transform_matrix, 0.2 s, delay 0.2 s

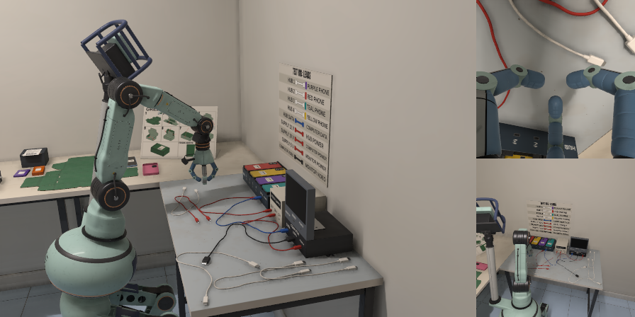R 351 125 66, 0 4 -100, 10 99 4, 28, tips 0 -22 133, 19 11 133, -19 11 133. Base. Camera 89 -1595 710, 22 93 -30, 97 -24 -2
matrix: -0.995 0.104 0.002 0.351 0.104 0.994 0.037 0.125 0.001 0.037 -0.999 0.066; gripper: 0.028; thumb: 0.000 -0.022 0.133; index: 0.019 0.011 0.133; middle: -0.019 0.011 0.133
base: 0.000 0.000 0.000

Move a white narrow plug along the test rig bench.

matrix: -0.999 -0.039 -0.005 0.328 -0.039 0.999 0.003 0.170 0.005 0.003 -1.000 0.064
